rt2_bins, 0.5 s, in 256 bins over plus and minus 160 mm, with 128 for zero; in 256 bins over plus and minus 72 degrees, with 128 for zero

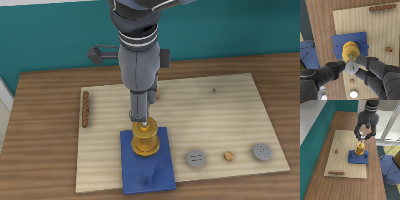R 735 -49 1070, 0 -1 -100, 85 -53 0, 19, tips 0 -20 177, 15 21 179, -15 21 179. Camera 424 88 1551, 53 -26 -81, -46 -89 -1

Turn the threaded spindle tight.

0 130 130 127 128 127 50 251 128 135 124 128 121 125 128 119 126
